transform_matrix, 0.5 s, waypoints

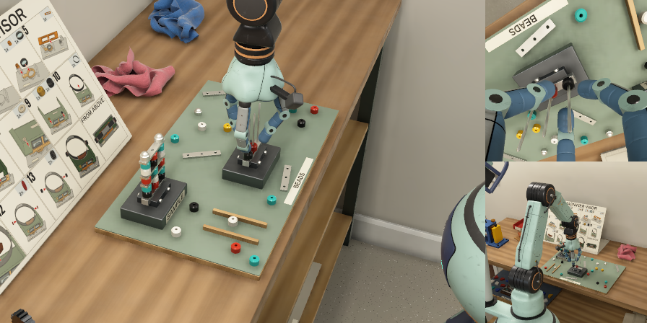R 414 27 95, -1 0 -100, 85 53 -1, 27, tips 0 -21 147, 19 11 147, -19 10 147. Base. Camera 112 955 815, 25 -74 -62, -94 -35 4
matrix: -0.532 0.847 -0.006 0.414 0.847 0.532 -0.003 0.027 0.001 -0.006 -1.000 0.095; gripper: 0.027; thumb: 0.000 -0.021 0.147; index: 0.019 0.011 0.147; middle: -0.019 0.010 0.147
base: 0.000 0.000 0.000

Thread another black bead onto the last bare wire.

matrix: -0.547 0.837 -0.005 0.407 0.837 0.547 -0.003 0.000 0.000 -0.005 -1.000 0.163; thumb: 0.000 -0.021 0.146; middle: -0.019 0.011 0.146
